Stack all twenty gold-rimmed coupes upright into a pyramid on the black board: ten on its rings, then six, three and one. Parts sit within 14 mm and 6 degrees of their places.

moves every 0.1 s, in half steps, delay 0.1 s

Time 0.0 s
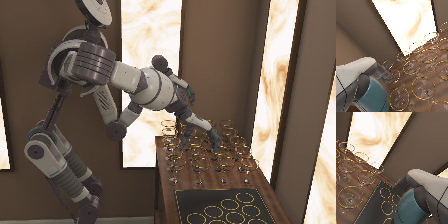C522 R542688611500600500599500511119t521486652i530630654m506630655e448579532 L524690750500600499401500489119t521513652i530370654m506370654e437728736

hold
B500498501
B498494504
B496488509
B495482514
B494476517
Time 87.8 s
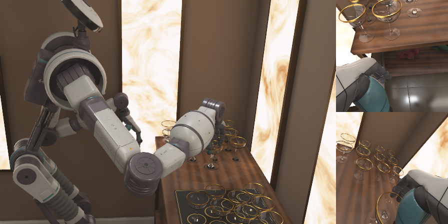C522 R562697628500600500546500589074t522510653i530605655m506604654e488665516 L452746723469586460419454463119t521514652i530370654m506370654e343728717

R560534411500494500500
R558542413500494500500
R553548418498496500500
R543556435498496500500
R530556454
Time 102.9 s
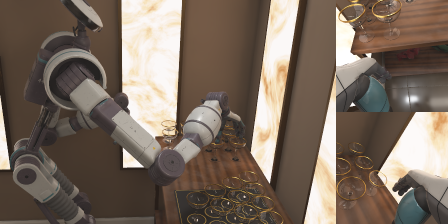C522 R583705674500600500580500559119t521488652i529628654m506629655e508685564 L452746723469586460419454463119t521514652i530370654m506370654e343727717

R472520603500466500500
R473526599502470500500
R477538582502478500500
R484542562502486500500
R491538537
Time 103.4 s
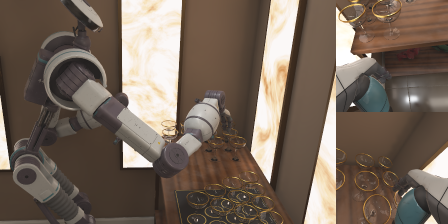C522 R576711699500600499561501580119t521488652i529629654m506629655e511687581 L452746723469586460419454463119t521514652i530370654m506370654e343727717

R496532516502498498500
R497518504
R498506500500500500500
hold
hold
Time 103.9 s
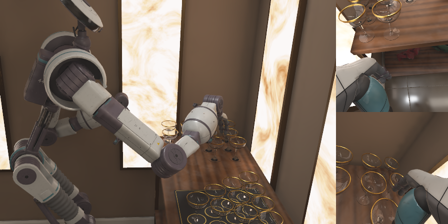C522 R575718704500600500558500581119t521488652i529629654m506629655e509690585 L452746723469586460419454463119t521514652i530370654m506370654e343727717

R500524500t500506501i500495501m500499500
R502546500t500509501i500491501m500496500
R500552500t500511501i500489501m500492500
R500536500t500511500i500490500m500490500
R500520500t500510500i500490500m500490500
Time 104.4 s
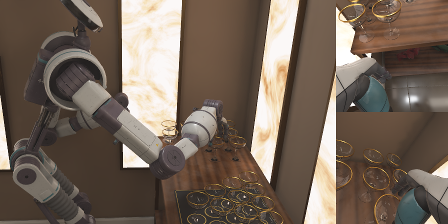C522 R575725705500600500558500581104t522497653i529619655m506624655e508692585 L452746723469586460419454463119t521514652i530370654m506370654e343727717

Rt500510500i500490500m500490500
Rt500506500i500490500m500490500
Rt500499500i501496500m500489500
Rt499500500i501500500m500501500
Rt500506500i500499500m500503499
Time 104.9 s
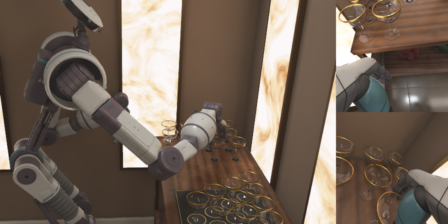C522 R575728705500600500558500581078t522508653i530606655m506607655e507693585 L452746723469586460419454463119t521514652i530370654m506370654e343727717

R500498500t500511500i500495500m500502499
R500484500t501512500i500493500m500498500
R500466498i500492500e513484494
R501442490t501511500i499490500m500496500
R503428478i499489500
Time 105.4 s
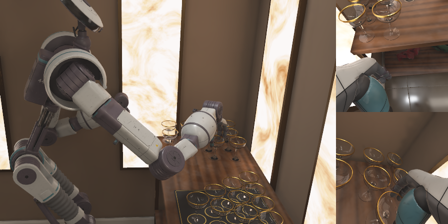C522 R575725704500600500558500581076t521511653i530606655m506608654e508692584 L453746723469586460419454463119t521514652i530370654m506370654e343727717

R508424457500502500500
R511430435
R513438419500504500500
R514444409500504500500
R515454401500506502500
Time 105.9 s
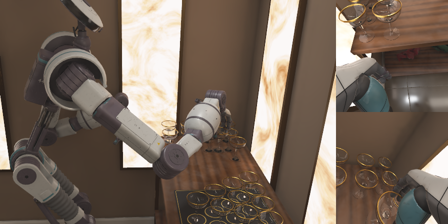C522 R577706691501600500560499580074t521511653i530606655m506606654e511685574 L453746723469586460419454463119t521514652i530370654m506370654e343727717

R516458399500506502500
R516464397500506502500
R518470395500506500500e485470419
R518472395498506500500e480468421
R518474395498506502500e478468424
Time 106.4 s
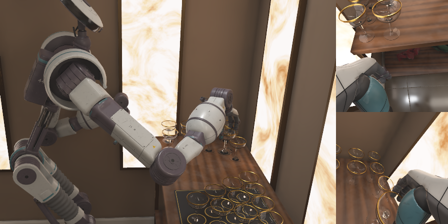C522 R581696665500600501564499577074t521511653i530606655m506606654e507679553 L452746723469586460419454463119t521514652i530370654m506370654e343727717

R516478395500506502500
R516482393500506502500
R516480393500506500500
R516482393500508500500
R516482393498508500500
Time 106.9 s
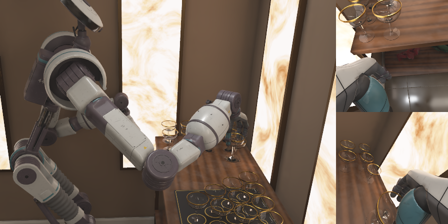C522 R585690637500600501568499573074t521511653i530606655m506606654e500671533 L453746723469586460419454463119t521514652i530370654m506370654e343727717

R518484393498508502500
R518484393500506502500
R516486393500506500500
R516486393500506500500
R516488393498506500500
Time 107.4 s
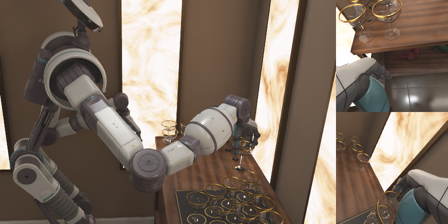C522 R590686608500600501573500569074t521511653i530606655m506606654e490662517 L453746723469586460419454463119t521514652i530370654m506370654e343727717

R518488393498506500500e465452449
R516490393500506502500
R516492393500506502500
R517498391500506500500
R518502393498506500500
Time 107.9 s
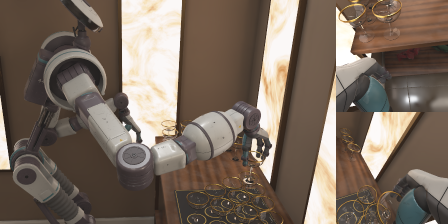C522 R594683579500600500576500565074t521511653i530606655m506606654e481650504 L452746723469586460419454463119t521514652i530370654m506370654e343727717

R516506397
R514514413500502500500
R511524431500502500500
R508528457
R503524478
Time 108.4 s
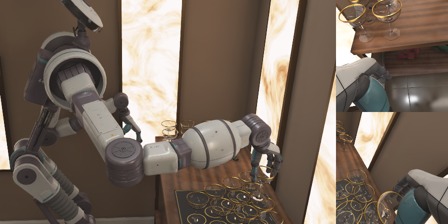C522 R598686555500600501578500562074t521511653i530606655m506606654e475644498 L452746723469586460419454463119t521514652i530370654m506370654e343727717

R501514494
hold
R500500500
hold
R500502500
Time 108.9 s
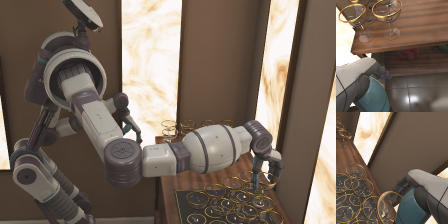C522 R599689552500600500579500562074t521511653i530606655m506606654e474644498 L452746723469586460419454463119t521514652i530370654m506370654e343727717

R498514500
R498526500
R498530498
R498526498
R498520500
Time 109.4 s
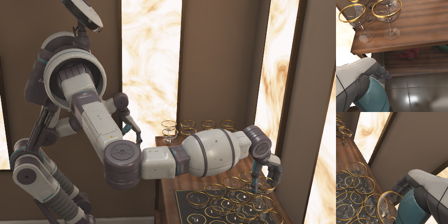C522 R599695551500600500579500562074t521511653i530606655m506606654e473646498 L453746723469586460419454463119t521514652i530370654m506370654e343727717

R500514502
R500506500
hold
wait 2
Rt500506500i500495500m500499500
R500502500t500501500i500499500m500500501
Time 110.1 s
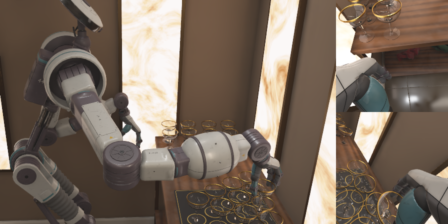C522 R598697551500600500579500562075t521511653i530606655m506606654e473647498 L452746723469586460419454463119t521514652i530370654m506370654e343727717

Rt500499500i500501500m500501500
hold
Rt500499500i500501500m500502499
Rt500499500i500501500m500502500
R500498502t500495500i500505500m500505500
Rt501491500i500508500m500508500
R500496500t501489500i500511500m500510500
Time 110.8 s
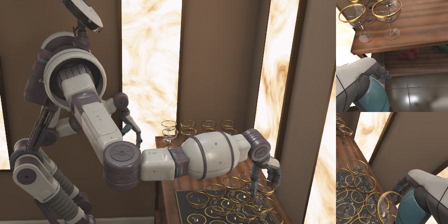C522 R598697551500600500579500562084t521506653i530611655m506611654e473647498 L452746723469586460419454463119t521514652i530370654m506370654e343727717

R500492498t501489500i500510500m500511500
R500476500t500490499i500507500m500511500
R499460504t500491499i500507500m500509500
R502448516i500506499
R501446534
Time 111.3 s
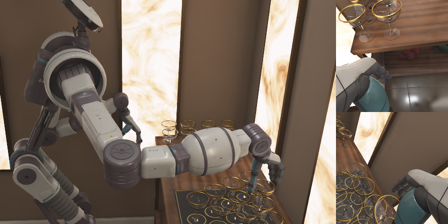C522 R598691552500600500579500562117t521489653i530626655m505627654e473645497 L453746723469586460419454463119t521514652i530370654m506370654e343727717

R503458565500498500500
R504474589500496500500
R504490607500496500500
R505498612500494500500
R505508614500494500500
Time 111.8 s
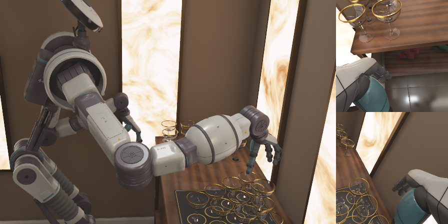C522 R599683573500600500577500564119t521488652i530628654m505628654e481650504 L453746723469586460419454463119t521514652i530370654m506370654e343727717

R505512614500494500500
R503516613500494498500
R503520613502492498500
R503522613502492500500
R505524612500492500500
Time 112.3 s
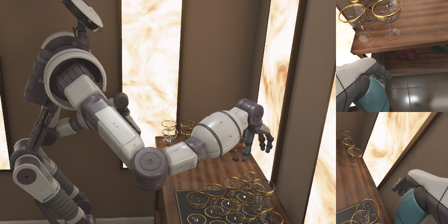C522 R600687603500600500573500569119t521488652i530628654m505628654e493662519 L452746723469586460419454463119t521514652i530370654m506370654e343727717

R505526612500492500500e542528566
R503526613500492498500
R503526611500492498500
R503528611500492500500
R503528611502492500500
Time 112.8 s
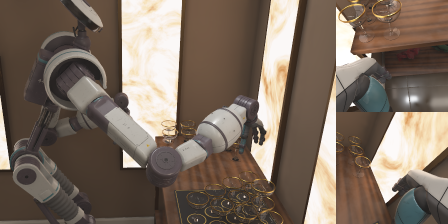C522 R602694633500600500568500574119t521488652i530628654m505628654e504670538 L452746723469586460419454463119t521514652i530370654m506370654e343727717

R505528612502492498500
R503530609500492498500
R503528611500492498500
R503528611500494500500
R503530611500494500500
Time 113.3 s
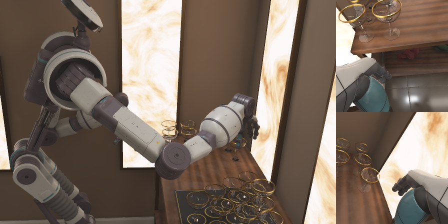C522 R603702663500600500562500579119t521488652i530628654m505628654e512676560 L452746723469586460419454463119t521514652i530370654m506370654e343727717

R503530609500494498500
R503534609500494498500
R503534609502494498500
R504534607502494498500
R504532593
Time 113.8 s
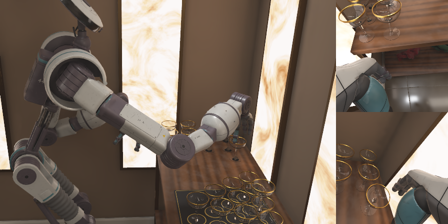C522 R604711692499600500557500582119t521488652i530628654m505628654e517679584 L452746723469586460419454463119t521514652i530370654m506370654e343727717

R502532577500498498500
R501528551
R502522531
R500514512
hold
